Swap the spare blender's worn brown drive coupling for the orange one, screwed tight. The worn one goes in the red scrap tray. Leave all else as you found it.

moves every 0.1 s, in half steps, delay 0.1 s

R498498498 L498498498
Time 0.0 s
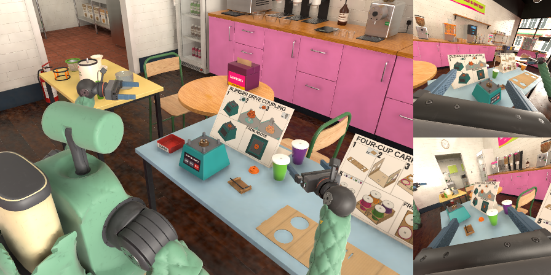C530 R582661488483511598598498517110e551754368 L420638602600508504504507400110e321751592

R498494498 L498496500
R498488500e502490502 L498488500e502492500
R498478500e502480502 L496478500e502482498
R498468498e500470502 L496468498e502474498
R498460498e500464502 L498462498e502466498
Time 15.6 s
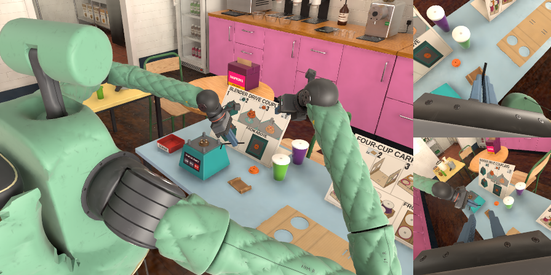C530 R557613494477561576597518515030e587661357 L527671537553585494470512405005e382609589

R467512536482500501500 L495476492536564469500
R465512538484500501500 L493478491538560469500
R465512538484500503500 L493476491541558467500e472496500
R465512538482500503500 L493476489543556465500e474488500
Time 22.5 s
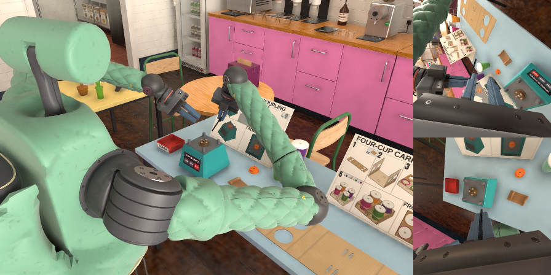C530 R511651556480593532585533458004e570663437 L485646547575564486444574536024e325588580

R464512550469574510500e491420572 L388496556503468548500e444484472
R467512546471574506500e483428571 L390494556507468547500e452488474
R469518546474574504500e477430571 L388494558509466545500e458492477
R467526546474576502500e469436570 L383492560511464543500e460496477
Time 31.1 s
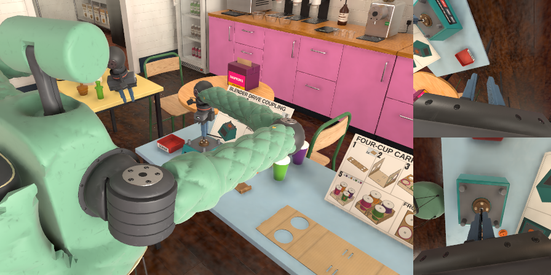C530 R495687583500600501556499583004e558625472 L414643584509595528401513489024e284596556

R494496494500614500500
R496498496500614500500
R494498498500614500500
R494496498500612500500
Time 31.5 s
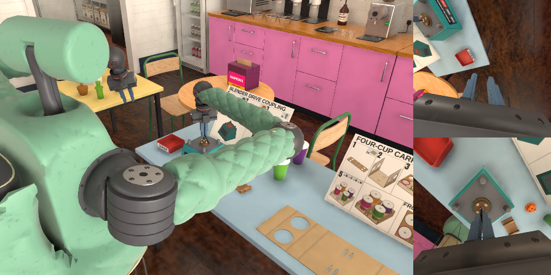C530 R494687582500600500599500515004e557628471 L414643584509595528401513489024e284596556

R494498498500612500500
R496496498500612500500
R496496500500612498500
R498496500500612498500e479530511
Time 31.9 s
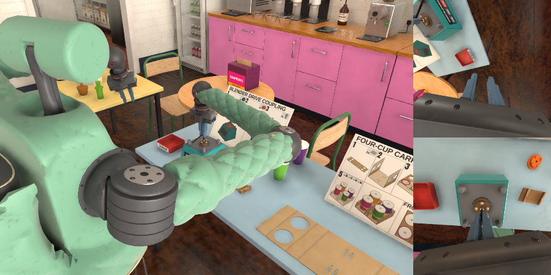C530 R493687582500600500579500438004e556632472 L414643584509595528401513489024e284596556

R498498502502612500500
R500498502502614500500
R500496502500610500500
R500498502500594500500
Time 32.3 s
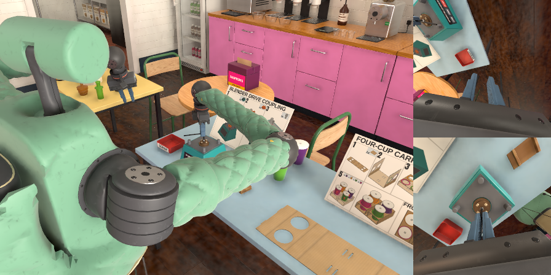C530 R493687583500600500508500400004e554637472 L414643584509595528401513489024e284596556

R500496500500572500500
R500496498500542500500
R498496498500516500500
hold
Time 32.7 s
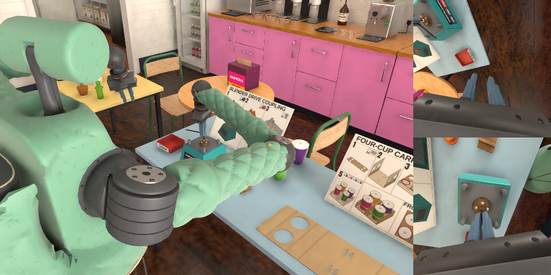C530 R493687584500600500456500410004e552641472 L414643584509595528401513489024e284596556

hold
R500500496
R500504496
R500508496
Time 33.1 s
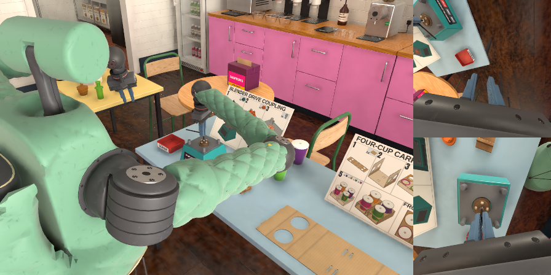C530 R493687584500600500455500411004e552641472 L414643584509595529401513489024e284596556

R500508496502496500500
R500506496502480500500
R500502494500456500500
R501502492498426500500
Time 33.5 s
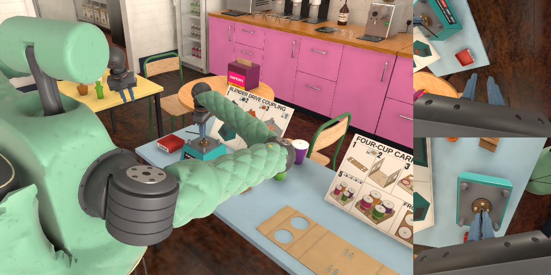C530 R493689584500600501465501406004e553641471 L414643584509595529401513489024e284596556

R501502492500400500500
R503502492500388500500
R503502492500382500500
R505502492498384498500
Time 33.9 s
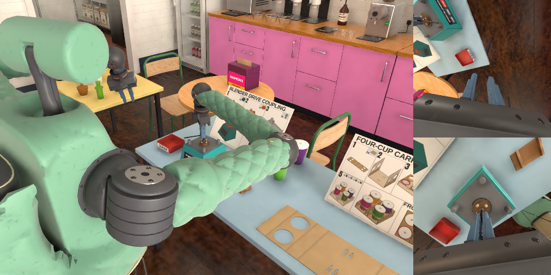C530 R493689583500600501534501406004e554637471 L414643584509595529401513489024e284596556

R505500492500384498500
R506500494500384500500
R506500494500384500500
R506500496500384500500
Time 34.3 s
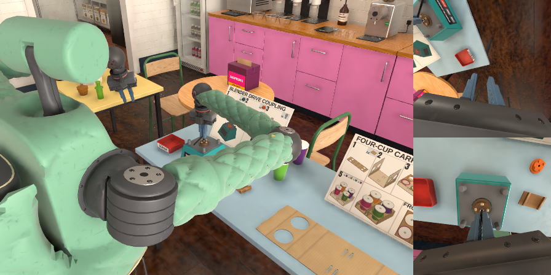C530 R493689582500600500593500463004e556632471 L414643584509595528401513489024e284596556

R506500496500384498500
R506500498500386498500
R506500498500388500500
R506500500500390500500
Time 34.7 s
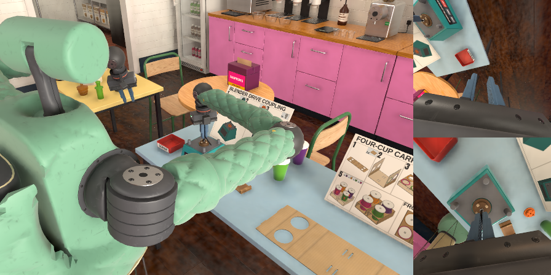C530 R495689582500600500590500543004e557627471 L414643584509595529401513489024e284596556

R504500500500388500500
R504500502500388498500
R502500502500388498500
R502500502500388500500
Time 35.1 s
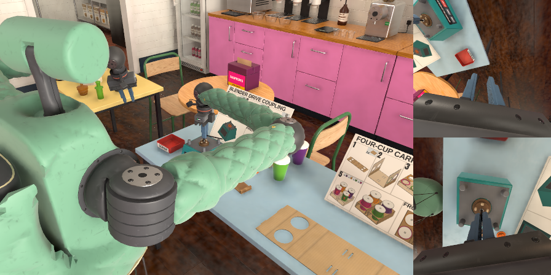C530 R495689583500600500531500595004e557624472 L414643584509595529401513489024e284596556

R500500502500388500500
R500500502500386500500
R498500502500384500500
R498500502500382500500
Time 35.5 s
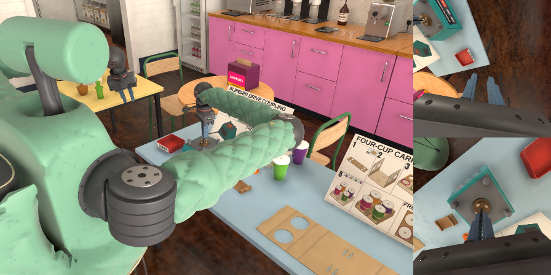C530 R495689584500600500453500588004e557621473 L414643584509595528401513489024e284596556

R496500500500382500500
R496500500500382500500
R496500498500390500500
R496500498500402500500
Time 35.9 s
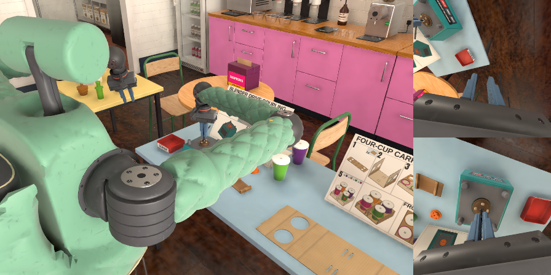C530 R494689584500600500403500524004e556619474 L414643584509595529401513489024e284596556

R498496496500428500500
R498490496500466500500
R500486496500512500500
R502484496500552500500
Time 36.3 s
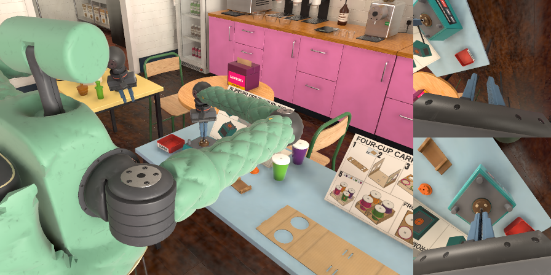C530 R494688584500600500401500484004e556618474 L414643584509595528401513489024e284596556

R504490496500584500500
R506496496500602500500
R506498494500612500500e492526503
R504498494502616500500
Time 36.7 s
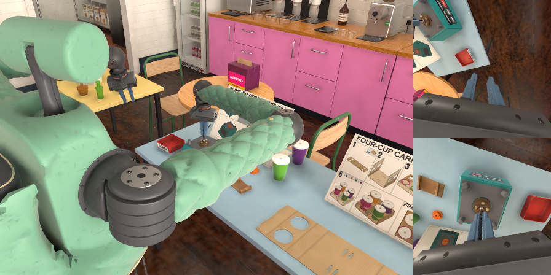C530 R495687584500600500411500545004e556618474 L414643584509595529401513489024e284596556

R502498494502616500500
R502494494500616500500
R501496492500614500500
R501496492500612500500
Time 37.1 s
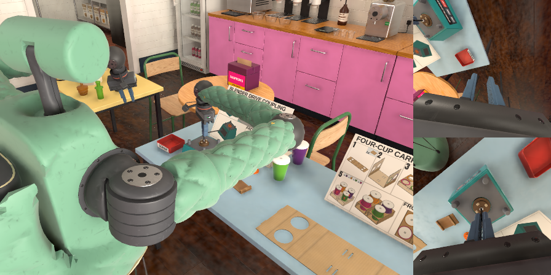C530 R495687584500600500474500597004e557621473 L414643584509595528401513489024e284596556

R501498492500608500500
R499496492502610500500
R497496492502612500500
R496496494500612500500
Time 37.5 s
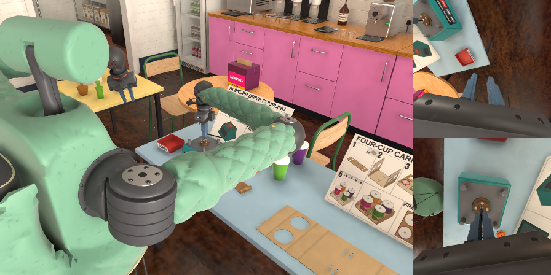C530 R495687582500600500552500586004e558623472 L414643584509595528401513489024e284596556

R496498494500608500500
R496498496500610500500
R496498496500610500500
R494496496500610500500
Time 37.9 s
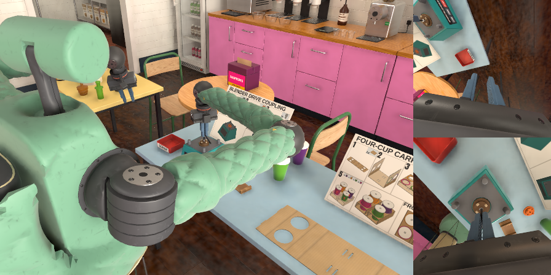C530 R495687582500600500597500523004e557626471 L414643584509595528401513489024e284596556

R494496498500612500500
R496496498500616500500
R496498500500616500500
R496498500500616498500
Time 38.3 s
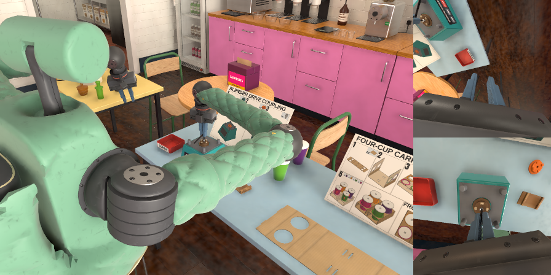C530 R494687582500600500583500445004e557630471 L414643584509595528401513489024e284596556

R496496502500616498500
R498496502500616500500
R500498502502614500500
R500496502502610500500
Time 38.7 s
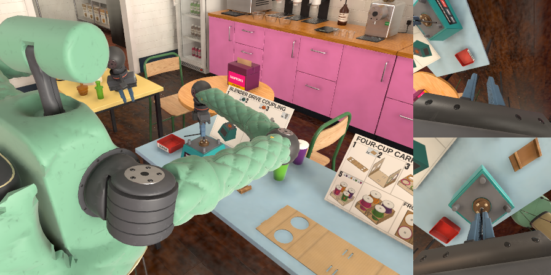C530 R493687583500600500514500401004e555634472 L414643584509595528401513489024e284596556

R500496500500590500500e479528511
R502498498500564500500
R500498498500534500500
hold
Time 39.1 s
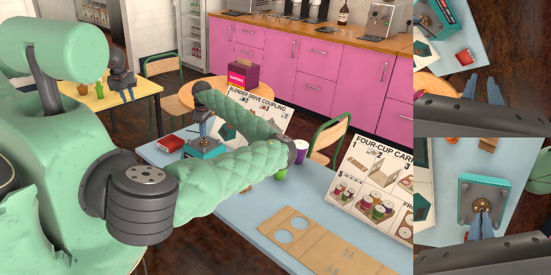C530 R493687584500600500457500410004e553638472 L414643584509595528401513489024e284596556

hold
hold
R500498498
R498502498
R498506496
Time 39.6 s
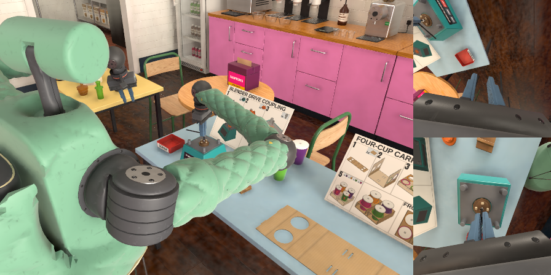C530 R493687584500600500455500410004e553639472 L414643584509595529401513489024e284596556

R498508496500492500500
R500504496500464500500
R498502494500432500500
R501500492500408500500
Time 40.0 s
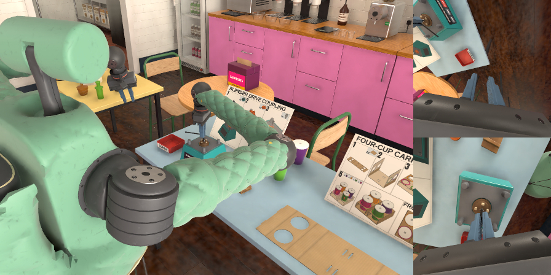C530 R493689584500600500472500404004e553639472 L414643584509595529401513489024e284596556

R501500492500394500500
R503500492500388500500
R503500492500384500500
R505500492500386500500
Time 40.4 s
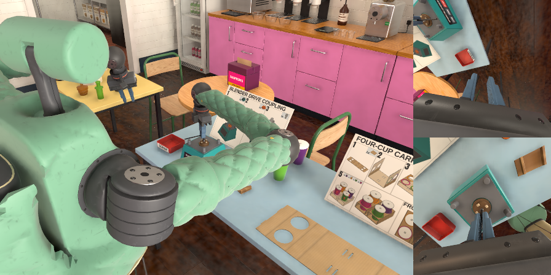C530 R493688583500600500546500411004e555634472 L414643584509595529401513489024e284596556

R504500494500386500500
R504500494500386500500
R506498496500386500500
R506498496500388500500
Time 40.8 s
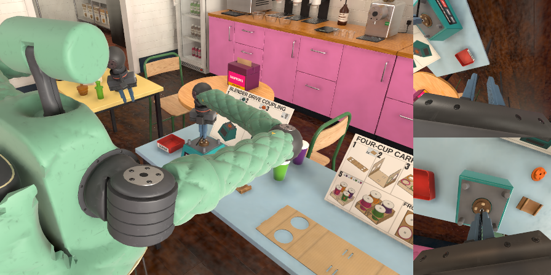C530 R494688582500600500597500474004e556630472 L414643584509595529401513489024e284596556

R506498498500386500500
R506498498500386498500
R504498500500386498500
R504498500500386500500
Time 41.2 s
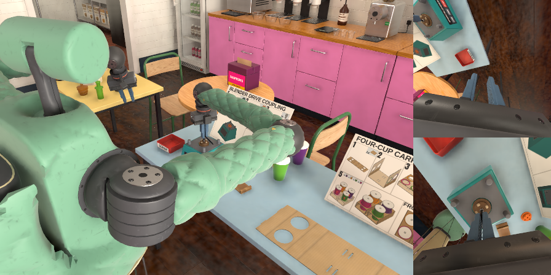C530 R495688582500600500585500553004e557626472 L414643584509595529401513489024e284596556

R504498502500384500500
R502498502500386500500
R500498502500388500500
R500498502500386500500
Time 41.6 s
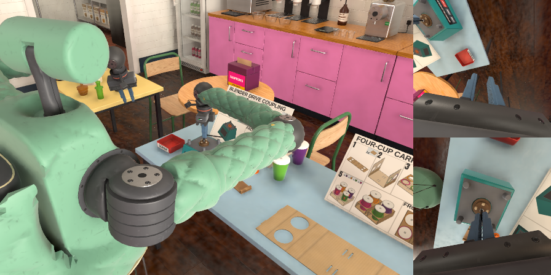C530 R495688583501600500518500598004e557622473 L414643584509595529401513489024e284596556

R498498502500384502500
R498498502500386502500
R496498502500386500500
R496498500500386500500
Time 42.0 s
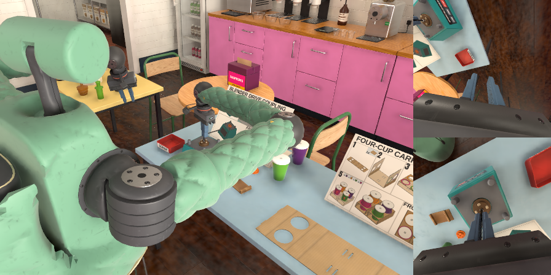C530 R495688584500600500439500580004e557620473 L414643584509595528401513489024e284596556

R494498500500388500500
R494498498500390502500
R494498498500402502500
R496496496500422500500
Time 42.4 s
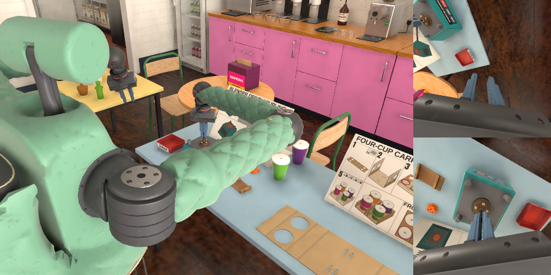C530 R494688585500600500401500512004e556618474 L414643584509595528401513489024e284596556

R496492496500454500500
R498486496500490500500
R500484496500536500500
R502486496500572500500
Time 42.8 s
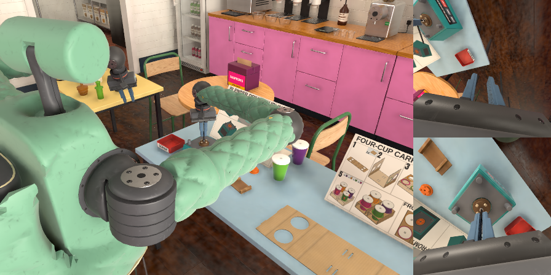C530 R494687584501600500401501488004e556617474 L414643584509595528401513489024e284596556

R504492496500596500500
R506494496500608500500
R506498496502614500500
R504498494502614500500
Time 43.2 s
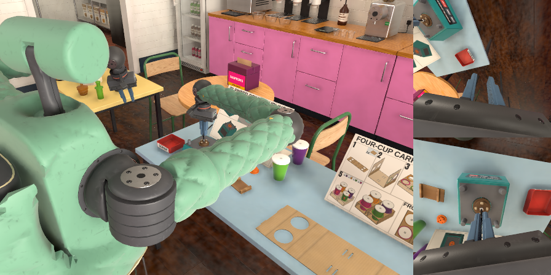C530 R495686584501600500417501555004e556617474 L414643584509595529401513489024e284596556

R503498492502614500500
R503496492500614500500
R501496492500614502500
R501496492502616500500e492526503
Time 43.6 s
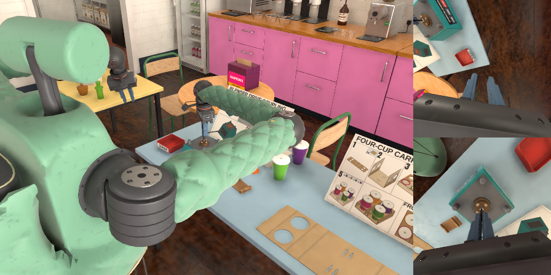C530 R495686583500600500484501599004e557619473 L414643584509595529401513489024e284596556

R499496492502616500500e492526503
R499498492500612500500
R496496494500614500500
R496496494500616500500
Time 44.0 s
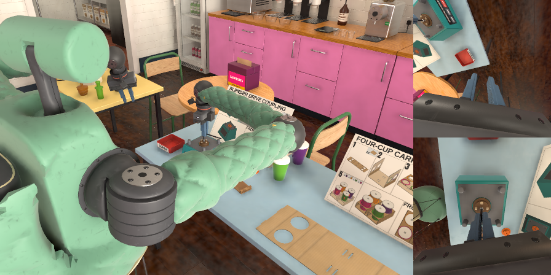C530 R495686582500600500562500578004e558622472 L414643584509595529401513489024e284596556

R496496494502612500500
R496498496500612500500
R494496496500612500500
R494498498500612500500
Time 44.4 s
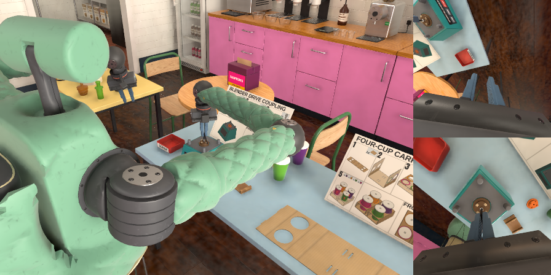C530 R494686582500600500600500508004e558625472 L414643584509595529401513489024e284596556

R494498498500616500500
R496496500500614500500
R496496500500614498500
R496498500500612500500
